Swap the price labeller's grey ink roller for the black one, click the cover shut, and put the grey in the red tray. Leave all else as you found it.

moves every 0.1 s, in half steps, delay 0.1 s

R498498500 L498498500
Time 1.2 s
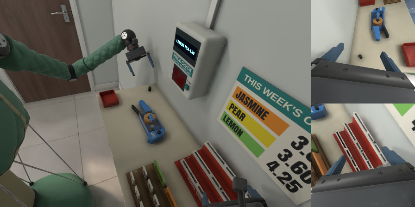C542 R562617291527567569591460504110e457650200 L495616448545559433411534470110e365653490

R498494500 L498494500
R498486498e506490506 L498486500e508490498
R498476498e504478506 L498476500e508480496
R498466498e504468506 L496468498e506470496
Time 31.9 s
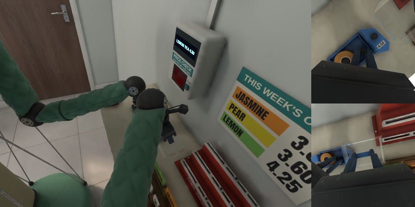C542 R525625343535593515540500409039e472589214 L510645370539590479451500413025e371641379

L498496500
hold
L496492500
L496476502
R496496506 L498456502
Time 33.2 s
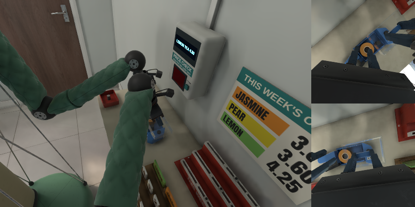C542 R515626367535593515540500408039e476597237 L509626393539590478451500413027e379640390

R473518554 L517482572
R482520534 L513488550
R492512514 L506494522
L500496504
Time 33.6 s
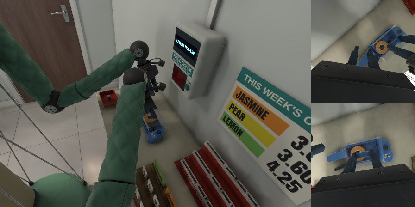C542 R509631379535593515540500408039e476602248 L512623409539590478451500413027e384638399

R496496498
hold
hold
hold
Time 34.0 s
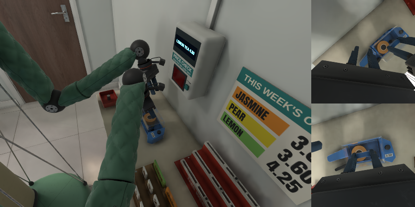C542 R509631380535593515540500408039e475602249 L512623409539590478451500413027e385638400

hold
L498498498
hold
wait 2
R498500500
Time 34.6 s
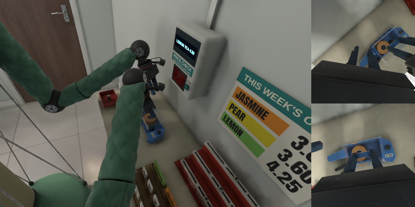C542 R509631380535593515540500408039e475602249 L512623409539590478451500413027e385638400

R500504500
R500508500
R498508500
R498508500
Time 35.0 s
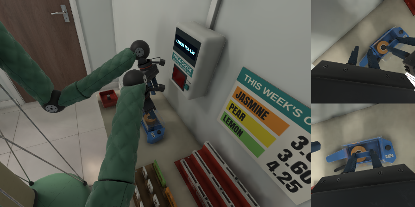C542 R509633380535593515540500408039e475602249 L512623409539590478451500413027e385638400

R498508500
R498508500
R498508500
R498508500
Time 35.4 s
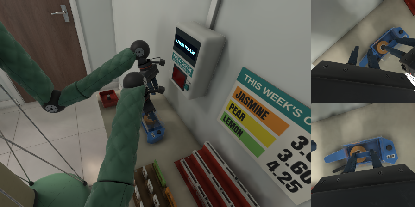C542 R509635380535593515540500408039e474603248 L512623409539590478451500413027e385638400

R498506500
R498506500
R498508500
R498508500
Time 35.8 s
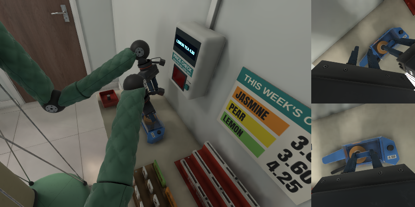C542 R509638380535593515540500408039e474603248 L512623409539590478451500413027e385638400

R498508500
hold
R498496500
hold
R498498500
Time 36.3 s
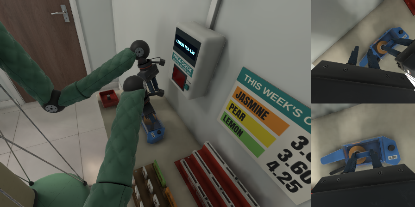C542 R509639380535593515540500408039e473604248 L512623409539590478451500413027e385638400

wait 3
R498506500
R498514500
R498518500
R498524500
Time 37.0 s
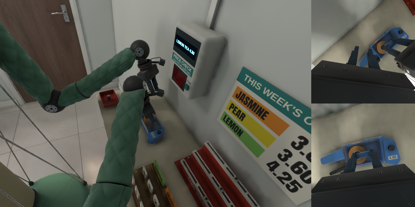C542 R509639380535592515540500408039e473604248 L512623409539590478451500413027e385638400

R498524500
R498522500
R498514500
R498504500
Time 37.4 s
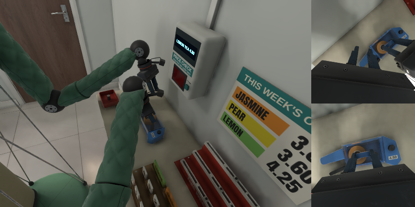C542 R509639380536592515540500408039e473604248 L512623409539590478451500413027e385638400

R498498500
R498492500
hold
hold
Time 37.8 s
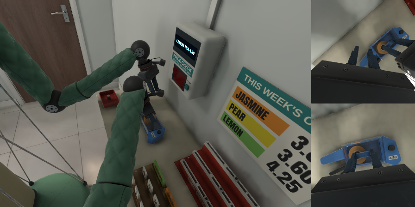C542 R509639380535593515540500408039e473604248 L513623409539590478451500413027e385638400

hold
hold
hold
R498498500
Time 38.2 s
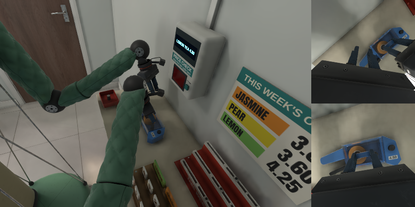C542 R509639380535593515540500408039e473604248 L512623409539590478451500413027e385638400

R498502500
hold
hold
R496500500500502500523
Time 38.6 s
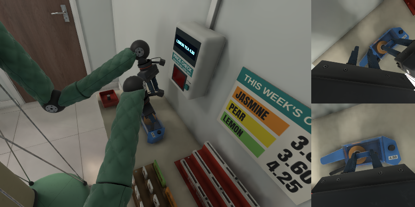C542 R509639380535592515540500408039e473604248 L512623409539590478451500413027e385638400

hold
R498498500500500502500
hold
hold
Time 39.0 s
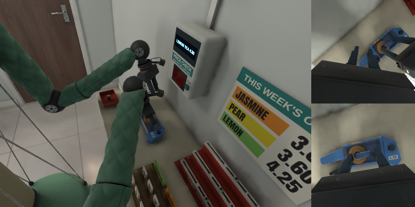C542 R509639380535592515539500408062e473604248 L512623409539590478451500413027e385638400

hold
R496496498
R492482498
R488466496
R482450490
